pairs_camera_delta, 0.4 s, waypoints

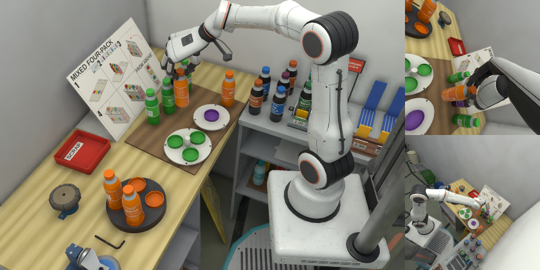R -77 -226 1388, -10 39 91, -97 15 -17, 21, tips 21 46 176, 34 87 178, 8 90 178, -14 60 80, -31 59 72. Camera 1125, 0 -67 -74

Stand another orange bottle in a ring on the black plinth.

position x=-58 y=+97 z=-97 rotation rx=-0.6 ry=-11.7 rz=-13.3 grip=-15 thumb thumb_x=+2 thumb_y=+25 thumb_z=-8 index index_x=-2 index_y=-12 index_z=-4 middle middle_x=+0 middle_y=-13 middle_z=-5 ring ring_x=+0 ring_y=+0 ring_z=+0 little little_x=+1 little_y=+0 little_z=+0
